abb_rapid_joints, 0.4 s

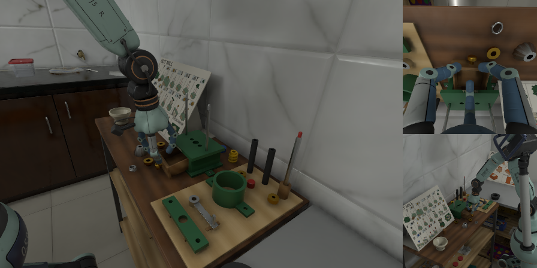R joints 0 9 126 0 24 -61, 388 -2 69, 16 0 -99, 49 87 8, 38, tips 0 -27 147, 23 14 146, -24 14 146. Torso joints 179. Base. Camera 196 -485 394, 51 73 -45, 83 -55 4
MoveAbsJ [0.3,9.1,126.5,0.1,24.5,-60.9], vmax, fine, tool0;
g_MoveTo 38.3;
Set_thumb [0.0,-27.1,146.6];
Set_index [23.3,13.6,146.4];
Set_middle [-23.7,13.8,146.3];
Set_torso [179.1];
Set_base [0.0,0.0,0.0];

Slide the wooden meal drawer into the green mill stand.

MoveAbsJ [0.3,9.9,126.4,0.1,23.8,-60.6], vmax, fine, tool0;
Set_thumb [0.0,-26.7,146.6];
Set_index [23.0,14.0,146.4];
Set_middle [-23.8,13.9,146.3];
